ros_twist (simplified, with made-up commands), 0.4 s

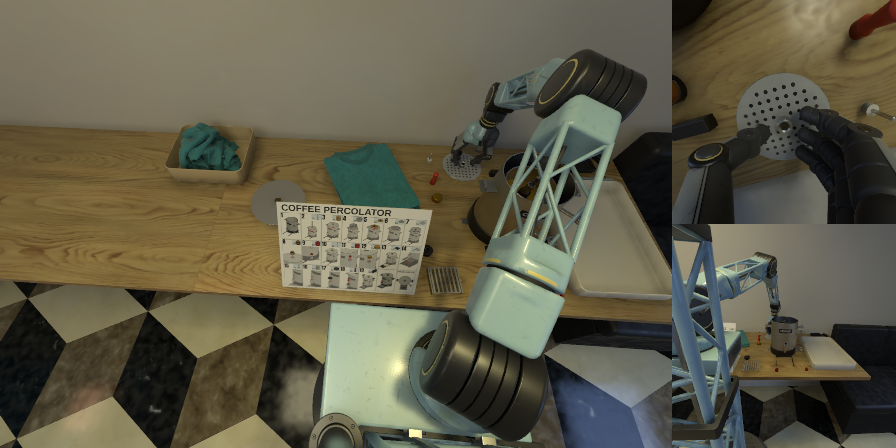R 866 -237 46, 0 4 -100, 32 95 4, 36, tips 0 -31 176, 30 29 178, 0 29 178, -30 28 178. Base. Camera 7 209 925, 50 4 -86, 8 -100 0

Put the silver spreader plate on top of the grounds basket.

twist: {linear: {x: 0.002, y: -0.001, z: -0.045}, angular: {x: 0.00, y: 0.00, z: 0.00}}
gripper: {position: 0.027}
thumb: {thumb_x: 0.000, thumb_y: 0.014, thumb_z: -0.003}
index: {index_x: 0.000, index_y: -0.011, index_z: 0.000}
middle: {middle_x: 0.000, middle_y: -0.009, middle_z: 0.000}
ring: {ring_x: 0.000, ring_y: -0.010, ring_z: 0.000}
cmd_vel: {linear: {x: 0.000, y: 0.000}, angular: {z: 0.000}}
